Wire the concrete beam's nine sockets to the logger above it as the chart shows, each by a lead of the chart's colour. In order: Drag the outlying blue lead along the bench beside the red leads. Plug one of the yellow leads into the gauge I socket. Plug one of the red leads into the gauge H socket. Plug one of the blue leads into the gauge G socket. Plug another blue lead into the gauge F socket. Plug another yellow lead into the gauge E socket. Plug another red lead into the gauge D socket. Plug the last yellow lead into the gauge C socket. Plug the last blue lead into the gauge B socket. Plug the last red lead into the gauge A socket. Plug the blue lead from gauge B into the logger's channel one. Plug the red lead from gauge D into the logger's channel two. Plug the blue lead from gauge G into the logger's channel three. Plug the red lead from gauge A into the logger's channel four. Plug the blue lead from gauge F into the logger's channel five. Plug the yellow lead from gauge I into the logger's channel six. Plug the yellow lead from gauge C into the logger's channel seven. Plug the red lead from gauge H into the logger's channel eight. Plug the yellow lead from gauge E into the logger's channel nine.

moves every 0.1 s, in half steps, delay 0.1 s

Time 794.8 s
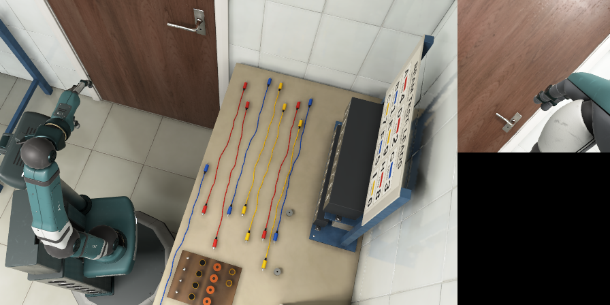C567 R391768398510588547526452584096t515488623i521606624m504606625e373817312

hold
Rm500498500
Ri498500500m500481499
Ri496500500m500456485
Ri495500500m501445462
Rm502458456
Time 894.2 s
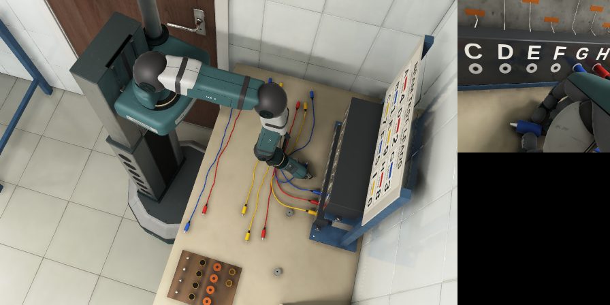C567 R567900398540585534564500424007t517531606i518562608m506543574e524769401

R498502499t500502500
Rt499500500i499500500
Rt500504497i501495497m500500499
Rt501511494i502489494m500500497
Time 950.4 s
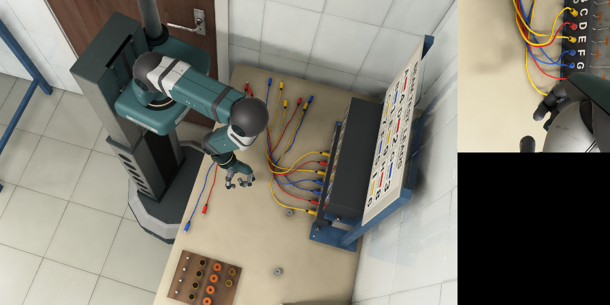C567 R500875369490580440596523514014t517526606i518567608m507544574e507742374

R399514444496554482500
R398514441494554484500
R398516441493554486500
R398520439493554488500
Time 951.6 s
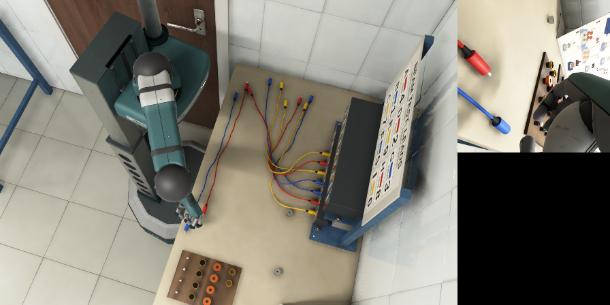C567 R455887341463581455577500436014t517526606i518567608m507544574e459764339

hold
R501512498
R501526496
R499536496
R499540498
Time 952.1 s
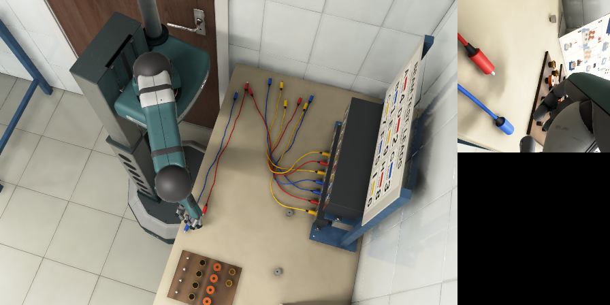C567 R455889341462581455577500436014t517526606i518567608m507544574e459767339

R500538500500500500500
R500532500t500505500i500495500
R502524501
R502518501i500495500
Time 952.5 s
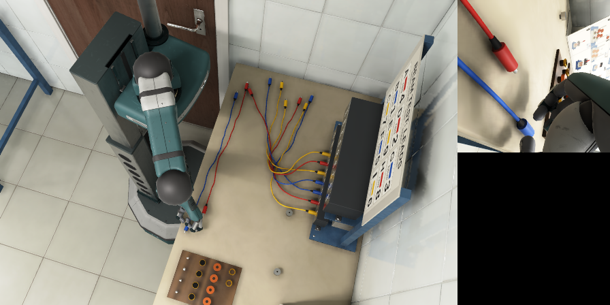C567 R454897340462581455577500436013t517527606i518566608m507544574e459774340

R500510500t500502500i500495500
Ri500495500
Rt500502500
Ri500500501
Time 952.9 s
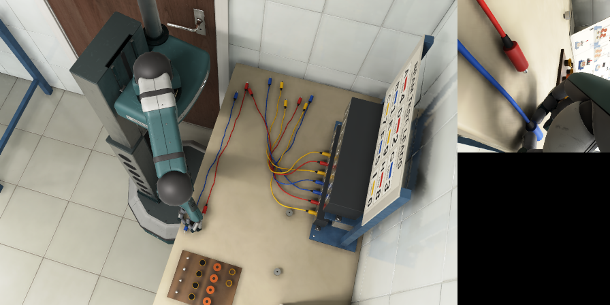C567 R455900340462581455577500436006t517531606i518560608m507544574e459776340

Rt501504498i501495498m500500499
Rt501510494i502489494m500500497
Rt502515492i503485491
Rt501513493m500500497
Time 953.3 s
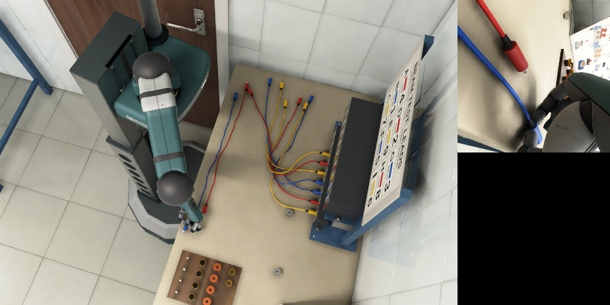C567 R455900340462581455577500436002t518534605i518559607m507544573e459776340

Rt501515493i503484491m500500497
Rm500500497
R499500502i502483490m500500497
R499486504499498502500m500500497
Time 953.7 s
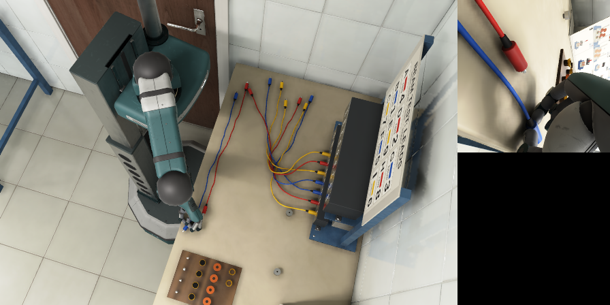C567 R455899340462581455577500436002t518534606i519559608m507544569e459776340

R504470507499496502500
R519458520501490502500t501511494i501487491m500500497
R540454536501480502500t501507497i501491494m500500497
R561462552502468507500i499491494
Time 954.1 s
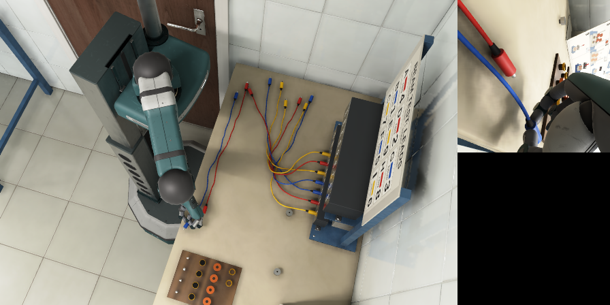C567 R456894342463581454579501439001t518535606i521558609m507544566e461771340

R574472562504458509500t502508497i497490493m500501498
R582478566504454509500t502510496i499488492
R582484566503452511500t502512494i501487491
R580488565501450511500t502513493i502485490
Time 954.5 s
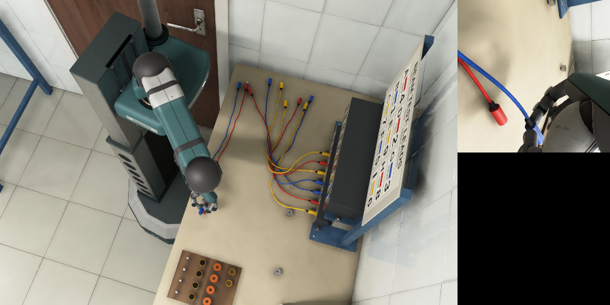C567 R471887354473580446593507463002t518534606i519558608m507545563e480766347

R580492563501450513500t502515491i504484489
R578494563501450513500t502515492
R578492563501450513500
R578492565501450513500
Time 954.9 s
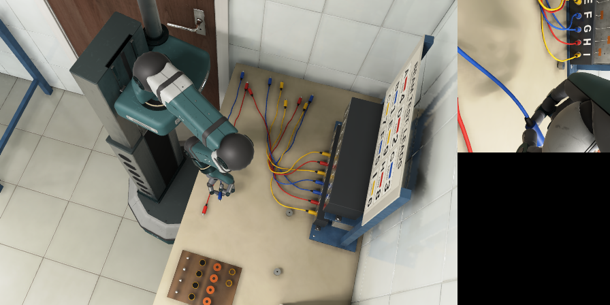C567 R488885367487578439599516499002t519534606i518557608m507545563e501762362

R580494565498450514500
R580494565498450514500
R582494566496450514500
R585494569496452514500
